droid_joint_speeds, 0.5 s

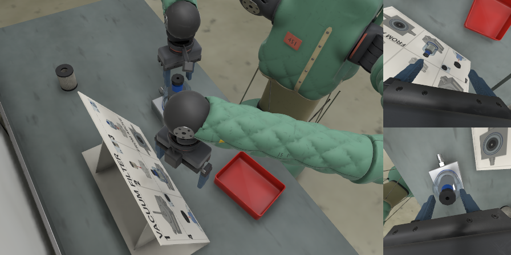R joints -25 142 34 123 129 -65 168, 606 -216 174, 0 0 -100, 90 -44 0, 60. L joints 107 21 -91 81 105 -98 61, 846 -18 208, 0 0 -100, 0 100 0, 110. Torso joints 444. Camera 1153 170 897, -49 -28 -82, -60 79 9

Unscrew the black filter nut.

[0.00, 0.00, -0.01, 0.01, -0.02, 0.02, 0.01, 1.00, 0.00, 0.00, 0.00, 0.00, 0.00, 0.00, 0.00, 0.00, 0.000]
